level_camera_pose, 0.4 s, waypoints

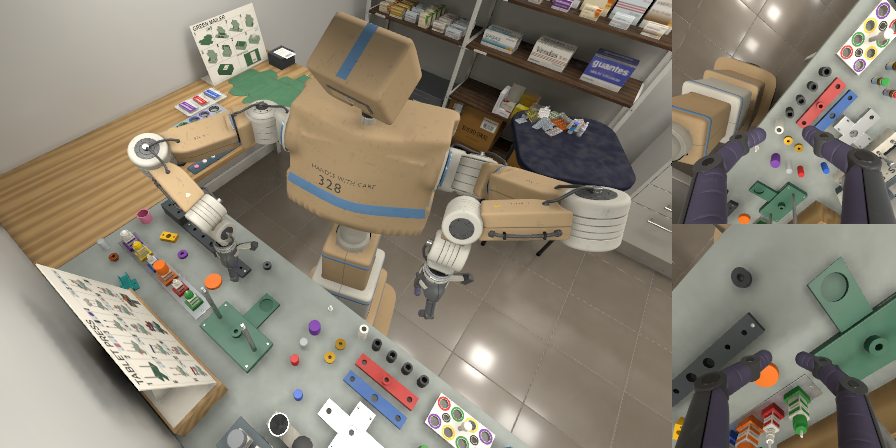R -279 959 528, 1 100 0, 16 0 -99, 24, tips 0 -21 146, 0 20 146. L 240 780 352, 0 100 -1, 4 -1 -100, 37, tips 0 27 146, 0 -27 147. Base. Camera 1081, 3 80 60, 100 -4 0
R430740382501600500516500401024t500500500i500500500 L560695338500600499504499400037t500500500i500500500 B500500500

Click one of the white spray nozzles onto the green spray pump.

Lt500499500 B510541501
